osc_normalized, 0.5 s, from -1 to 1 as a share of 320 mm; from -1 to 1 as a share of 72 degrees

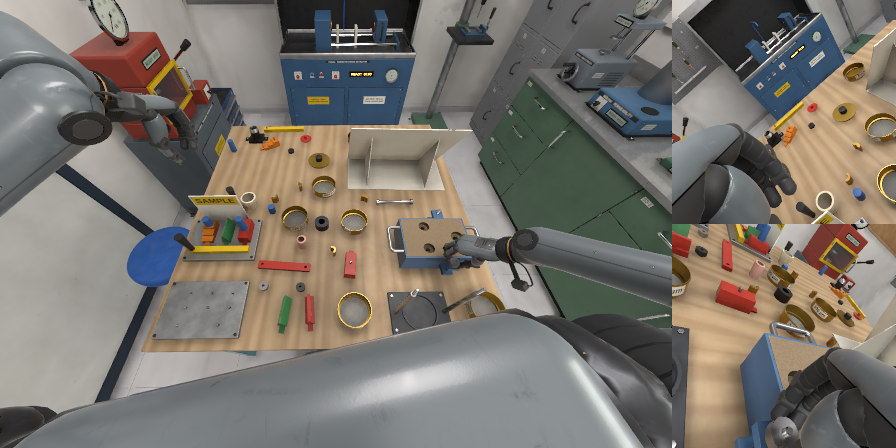R 315 -420 957, 0 2 -100, 77 64 1, 19, tips 10 30 123, 25 64 124, 6 67 125, -13 41 58. L 546 216 1286, 1 0 -100, -97 26 -1, 26, tips 16 -25 124, 25 -68 124, 6 -68 125, -13 -40 67. Base. Head -11 57. Camera 119 -14 1583, 54 -11 -84, -20 -98 0

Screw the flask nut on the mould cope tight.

[0.000, 0.000, 0.000, 0.000, 0.000, 0.000, 0.49, -0.051, -0.118, 0.046, 0.003, 0.061, 0.017, 0.000, 0.065, 0.020, 0.000, 0.000, 0.000, 0.000, 0.000, 0.000, 0.000, 0.000, 0.000, 0.45, 0.000, 0.000, 0.000, 0.000, 0.000, 0.000, 0.000, 0.000, 0.000, 0.000, 0.000, 0.000, 0.000, 0.000, 0.000, 0.000, 0.000]
